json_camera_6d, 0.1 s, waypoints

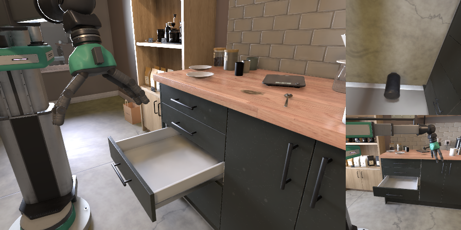R -150 -2 472, 21 97 13, 79 -24 57, 126, tips 18 -95 132, 18 95 133, -18 95 133, -18 -95 133. Camera 1149, -3 -93 -36
{"arm": {"position": [-0.150, -0.002, 0.472], "rotation": [-0.580, 0.018, 0.815, 0.787, -0.245, 0.566], "gripper": 0.126, "thumb": [0.018, -0.095, 0.132], "index": [0.018, 0.095, 0.133], "middle": [-0.018, 0.095, 0.133], "ring": [-0.018, -0.095, 0.133]}}

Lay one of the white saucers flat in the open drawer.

{"arm": {"position": [-0.135, -0.026, 0.519], "rotation": [-0.626, 0.091, 0.775, 0.734, -0.269, 0.624], "gripper": 0.126, "thumb": [0.018, -0.095, 0.132], "index": [0.018, 0.096, 0.133], "middle": [-0.018, 0.096, 0.133], "ring": [-0.018, -0.096, 0.133]}}
